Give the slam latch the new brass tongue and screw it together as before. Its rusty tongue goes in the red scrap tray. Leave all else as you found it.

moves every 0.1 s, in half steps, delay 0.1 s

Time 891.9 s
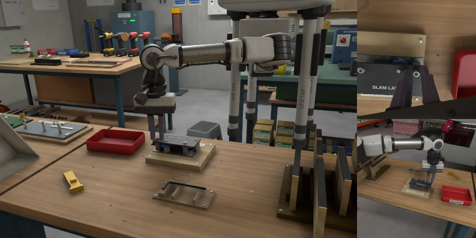C519 R482587456500600500406500533015e570530478

R500500500501630498500
R500500500501630498500
R500500500500630500500
R500500500500630500500
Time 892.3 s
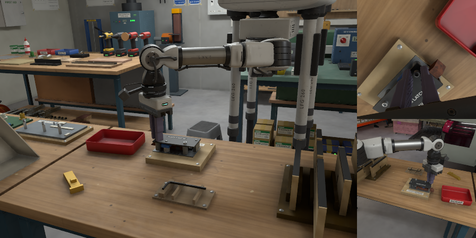C519 R482587456501600500456500590015e570533477

R500500500500632500500
R500500500501632498500
R500500500501630498500
R500500500501630498500
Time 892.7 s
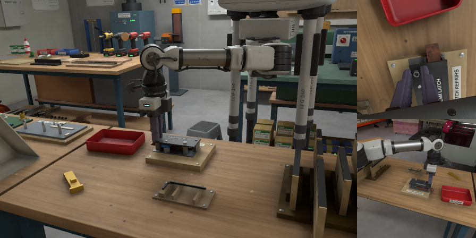C519 R482587456500600500553500585015e570536476

R500500500500630500500
R500500500500630500500
R500500500501630498500
R500500500501630498500
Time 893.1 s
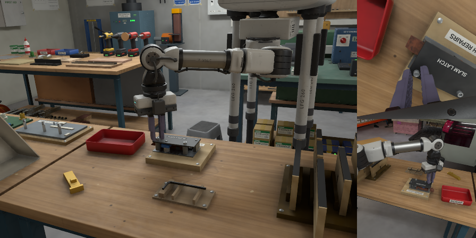C519 R482587456500600500597500523015e570538476

R500500500500630500500
R500502500500632500500
R500500500500604500492
R500500500501556498500
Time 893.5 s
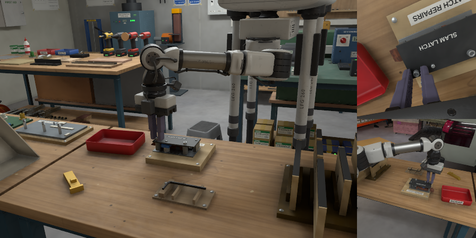C519 R482587456500600500572500430015e570540476

hold
R500500500498502499500
hold
hold
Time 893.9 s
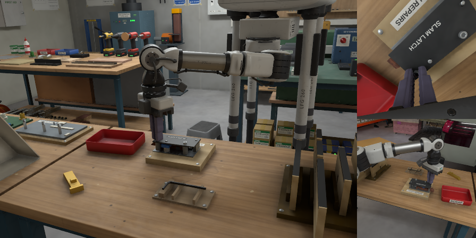C519 R482587456501600500561499421009e569540476

hold
R500500500500500500497
R500500500500500500497
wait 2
R500500500500450500500
R500500500499400502500
R500500500499372502500
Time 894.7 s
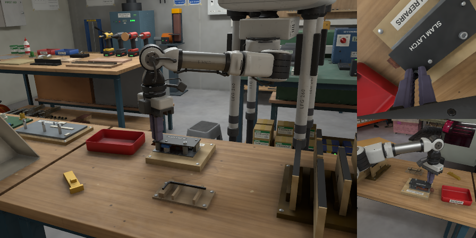C519 R482587456501600500569499427008e569540476

R500500500499370502500e500498500
R500500500500370500500
R500500500499370502500
R500500500499370502500
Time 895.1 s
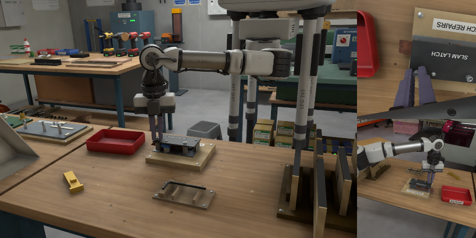C519 R482587456501600500598499518008e569538476

R500500500499368502500
R501500498499368502500
R501500498499370502500
R501500498499370502500
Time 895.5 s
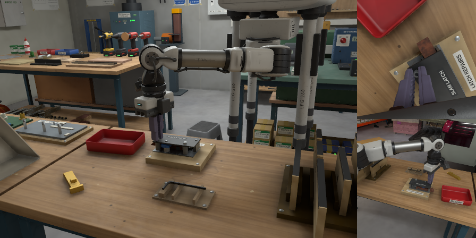C519 R482587456501600500547500588008e570536476

R500500500499370502500
R500500500499370502500
R500500500499370502500
R500500500499368502500
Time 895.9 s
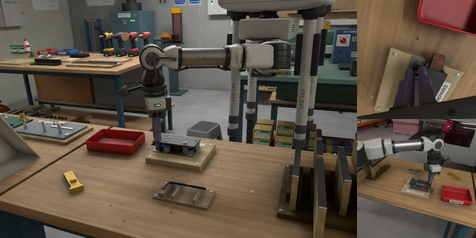C519 R482587456500600500471500596008e570534477

R500500500499368502500
R500500500500370500500
R500500500500370500500
R500500500499370502500
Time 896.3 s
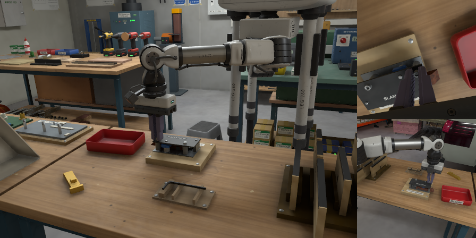C519 R482587456501600500404501527008e570530478

R500500500499370502500
R500500500499370502500
R500498500500370500500
R500498500499370502500
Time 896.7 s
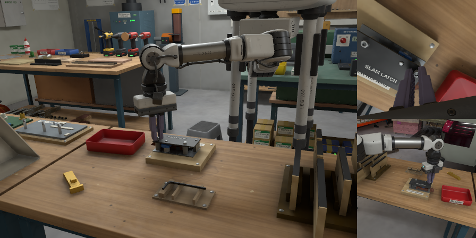C519 R482587456500600500413500451008e570526479

R500498500499378502507
R500498500499418502500
hold
R500500500500494500500
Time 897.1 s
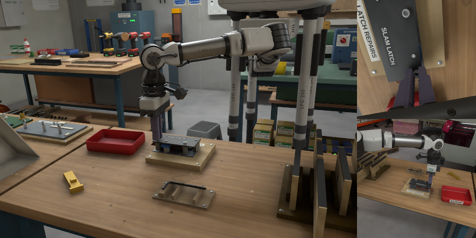C519 R482587456500600500475500403011e569522480

R500500500500508500500
R500502500501550498500
R500500500501596498500
R500500500500624500500
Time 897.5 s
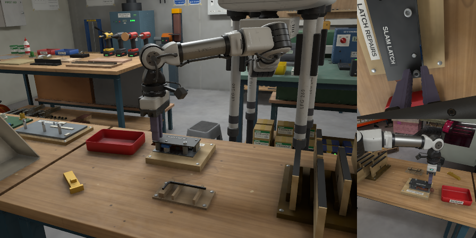C519 R482586456500600500464500407015e569523480

R500500500500630500500
R500500500500632500500
R498500499500630500500
R500500500501630498500
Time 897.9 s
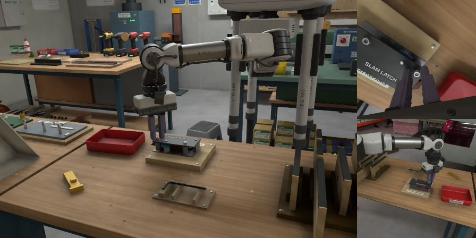C519 R482586456500600500406500467015e570527479

R500500500500630497500
R500500500500630500500
R500502500500630500500
R500500500500630500500
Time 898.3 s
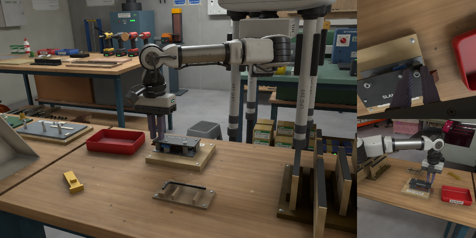C519 R482586456501600500415501553015e570531478

R500500500501632498500
R500500500501632498500
R500502500501630498500
R500502500500630500500
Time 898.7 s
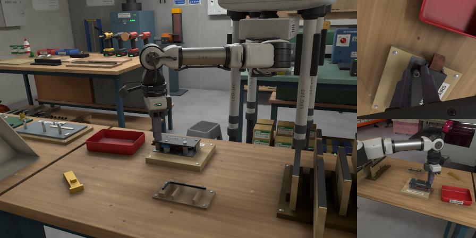C519 R482586456500600500500500600015e570535477

R500500500501630498500
R501500498500630500500
R500500500501630498500
R500500500501630498500
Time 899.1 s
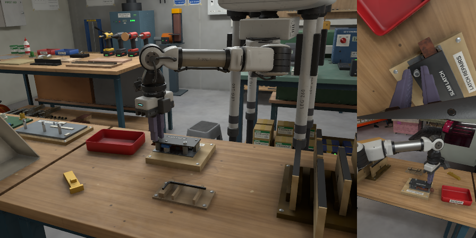C519 R482587456500600500578500563015e570537476

R500500500501630498500
R500500500500630500500
R500500500500632500500
R500500500501632498500
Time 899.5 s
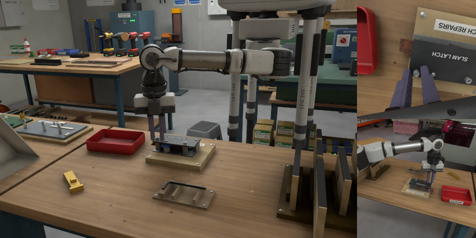C519 R482587455500600500599500490015e570539476

R500500500501622498491
R500500500500580500500
R500500500500534500500
hold
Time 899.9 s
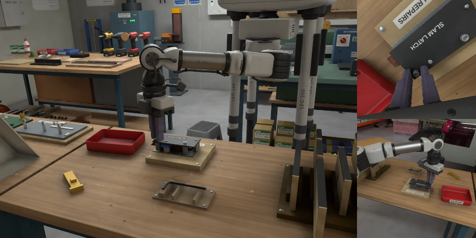C519 R482587456500600500563500423015e570540476

hold
R500500500
hold
R500500500500500500497
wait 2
R500500500500450500500
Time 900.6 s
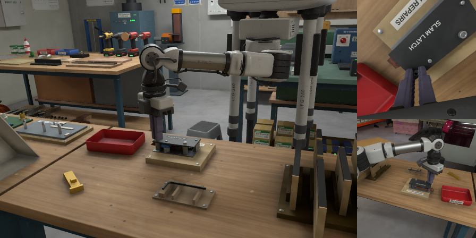C519 R482587456500600500561500421008e569540476

R500500500499400502500e498500499
R500498500497372500500
R500498500500370500500
R500498500500370500500
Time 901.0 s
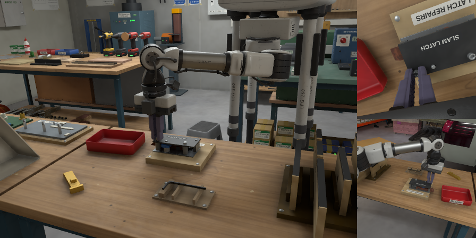C519 R482586456500600499597499474008e569539476

R500498500499370502500
R500498500499370502500
R500498500499370502500
R500498500499370502500
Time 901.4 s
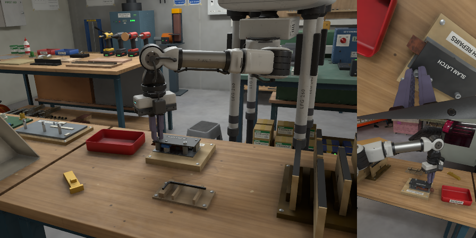C519 R482586456500600500587500549008e570538476

R500498500499370502500
R500498500499368502500
R500498500499368502500
R500498500499370502500
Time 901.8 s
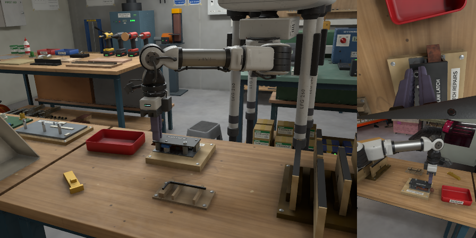C519 R482586456500600500516500599008e570535476

R500498500499370502500
R500498500499370502500
R500498500499370502500
R500498500499370502500
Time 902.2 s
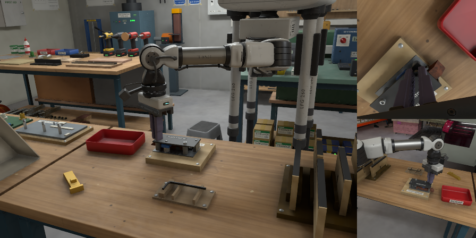C519 R482586456500600500425500566008e570531477

R500498500500370500500
R500498500500368500500
R500500500499368502500
R500500500499370502500
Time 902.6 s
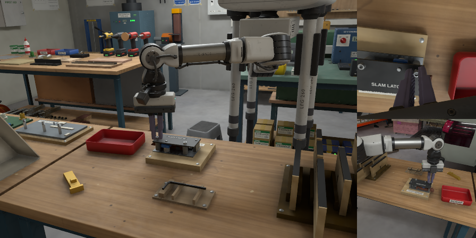C519 R482586456500600500400500493008e570529478

R500498500499370502500
R500500500500370500500
R500500500500376500500
R500496500500402500500
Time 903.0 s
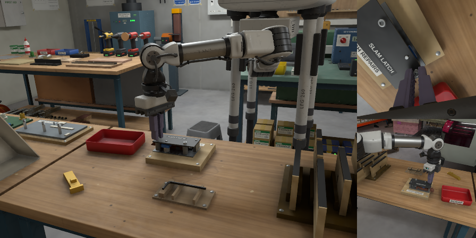C519 R482586456500600500443500418008e569524480

R500492500500436500500
R500494500500468500500
hold
hold
